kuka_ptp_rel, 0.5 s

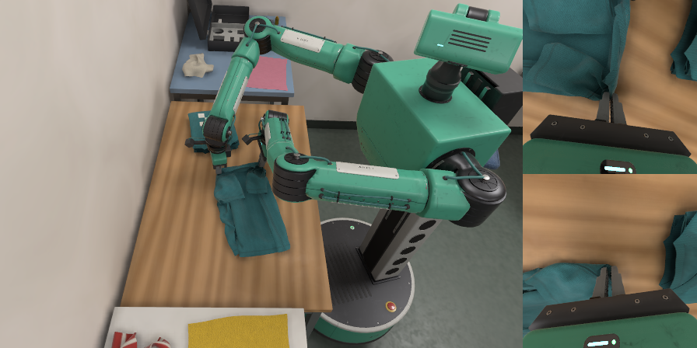R joints 94 43 -117 100 -94 69 58, 580 -257 35, 1 -6 -100, -1 -100 6, 7. L joints 89 -20 -111 84 80 -68 107, 416 -258 32, 16 -6 -99, -2 -100 6, 4. Torso joints 626. Base. Camera 684 582 999, -20 -62 -76, -97 25 5

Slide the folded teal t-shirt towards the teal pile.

R: PTP_REL {A1 -1.22, A2 0.02, A3 -0.87, A4 -1.16, A5 -1.26, A6 -0.44, A7 -0.53}
R: GRIP(22.3)
L: PTP_REL {A1 -3.32, A2 -0.53, A3 0.33, A4 -2.12, A5 -3.08, A6 0.38, A7 0.04}
L: GRIP(22.3)
SET_torso({t1 2.8})
